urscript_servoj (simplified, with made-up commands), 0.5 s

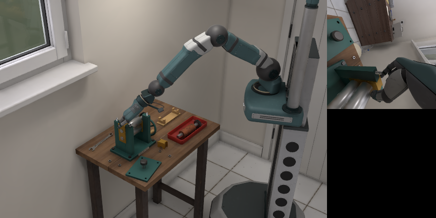R joints -27 48 87 -5 -50, 697 311 175, 52 -25 -82, 43 90 0, 27, tips 15 18 124, 15 75 125, 7 43 71. Torso joints 658. Base. Camera 168 1896 1266, 18 -84 -52, -98 -21 0
servoj([-0.4764, 0.8406, 1.5213, -0.0827, -0.8652])
rq_move(184)
set_thumb([0.015, 0.018, 0.124])
set_index([0.015, 0.075, 0.125])
set_middle([0.007, 0.043, 0.071])
set_torso([0.658])
set_base([0.000, 0.000, 0.0000])

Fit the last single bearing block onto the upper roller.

servoj([-0.4764, 0.7792, 1.5598, -0.0603, -0.8652])
rq_move(186)
set_thumb([0.015, 0.019, 0.124])
set_index([0.015, 0.076, 0.125])
set_middle([0.007, 0.044, 0.074])
set_base([0.000, 0.000, 0.0001])
